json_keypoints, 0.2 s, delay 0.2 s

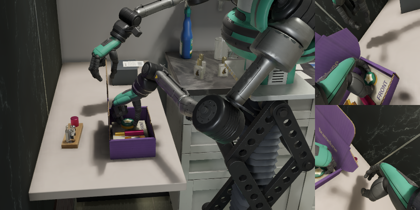R 454 -260 142, -1 1 -100, 94 34 0, 31, tips 15 24 125, 24 69 125, 7 70 125, -10 40 66, -22 39 60. L 386 -113 38, -1 0 -100, -87 49 1, 37, tips 15 -19 124, 24 -71 125, 6 -71 125, -10 -43 56, -22 -41 51. Base. Camera 430 1051 660, -11 -89 -44, -99 12 2
{"right": {"points": [454.5, -261.2, 262.3, 430.1, -268.2, 142.4, 477.6, -251.1, 142.3], "thumb": [14.8, 24.0, 124.5], "index": [23.6, 69.3, 125.0], "middle": [6.5, 69.8, 125.5], "ring": [-10.2, 40.0, 66.2], "little": [-21.8, 38.8, 59.5]}, "left": {"points": [386.8, -112.7, 158.1, 361.1, -98.7, 38.3, 410.8, -126.5, 37.9], "thumb": [14.9, -19.4, 124.5], "index": [23.7, -71.4, 125.3], "middle": [5.9, -71.4, 125.1], "ring": [-9.6, -42.7, 56.0], "little": [-21.7, -41.4, 51.1]}, "base": [0.0, 0.0, 0.000]}

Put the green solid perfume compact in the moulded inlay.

{"right": {"points": [454.5, -261.0, 262.4, 429.9, -268.1, 142.4, 477.7, -250.9, 142.3], "thumb": [15.0, 24.1, 124.5], "index": [23.3, 69.9, 125.1], "middle": [6.6, 69.9, 125.5], "ring": [-10.3, 40.1, 65.6], "little": [-21.5, 38.7, 59.5]}, "left": {"points": [387.0, -112.7, 154.9, 368.0, -102.5, 35.0, 404.7, -123.1, 34.8], "thumb": [15.9, -30.4, 122.5], "index": [23.7, -65.4, 124.3], "middle": [5.9, -65.5, 123.3], "ring": [-9.7, -42.9, 55.9], "little": [-21.4, -41.5, 51.1]}, "base": [0.0, -0.1, 0.000]}
